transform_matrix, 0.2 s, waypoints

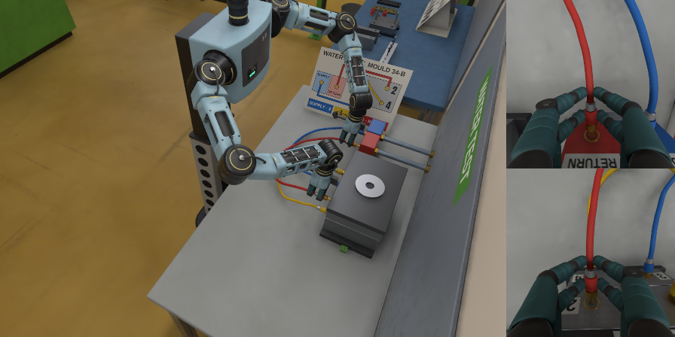R 455 -176 958, -4 1 -100, 3 100 0, 5, tips 19 -12 132, 19 10 132, -19 15 131, -19 -13 130. L 455 188 895, -5 0 -100, 4 100 -1, 5, tips 19 10 132, 19 -11 132, -19 -13 130, -19 15 130. Base. Camera 611 -926 1981, -31 56 -77, 88 47 -1
right matrix: -0.999 0.030 -0.037 0.455 0.030 1.000 0.005 -0.176 0.037 0.004 -0.999 0.958; gripper: 0.005; thumb: 0.019 -0.012 0.132; index: 0.019 0.010 0.132; middle: -0.019 0.015 0.131; ring: -0.019 -0.013 0.130
left matrix: -0.998 0.035 -0.051 0.455 0.035 0.999 -0.004 0.188 0.051 -0.006 -0.999 0.895; gripper: 0.005; thumb: 0.019 0.010 0.132; index: 0.019 -0.011 0.132; middle: -0.019 -0.013 0.130; ring: -0.019 0.015 0.130
base: 0.000 0.000 0.000

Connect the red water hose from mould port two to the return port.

right matrix: -0.999 0.030 -0.036 0.462 0.030 1.000 0.005 -0.176 0.036 0.004 -0.999 0.955; gripper: 0.000; thumb: 0.018 0.022 0.108; index: 0.019 -0.035 0.091; middle: -0.019 -0.029 0.096; ring: -0.019 0.030 0.096
left matrix: -0.998 0.036 -0.049 0.463 0.036 0.999 -0.004 0.188 0.049 -0.006 -0.999 0.892; gripper: 0.000; thumb: 0.018 -0.025 0.107; index: 0.019 0.035 0.092; middle: -0.019 0.031 0.095; ring: -0.019 -0.029 0.096
